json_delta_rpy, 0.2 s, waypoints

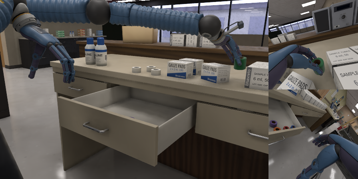R 534 33 292, 0 0 -100, 100 0 0, 116, tips 15 -27 139, 23 111 142, 6 111 142, -11 112 137. L 1119 550 300, 55 16 -82, -7 -97 -24, 35, tips 15 -17 144, 23 -67 143, 6 -67 142, -10 -61 137. Camera 972 -522 432, -29 92 -26, 95 30 0

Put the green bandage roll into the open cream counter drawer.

{"right": {"position": {"x": 0.2, "y": -0.1, "z": 0.0}}, "left": {"position": {"x": -0.6, "y": -1.4, "z": 9.1}, "rotation": {"roll": -0.1, "pitch": 0.1, "yaw": -0.1}, "grip": 0.28, "thumb": {"thumb_x": 0.0, "thumb_y": -1.1, "thumb_z": 0.0}, "index": {"index_x": -0.2, "index_y": 1.4, "index_z": -0.3}, "middle": {"middle_x": 0.0, "middle_y": 0.5, "middle_z": -0.5}}}
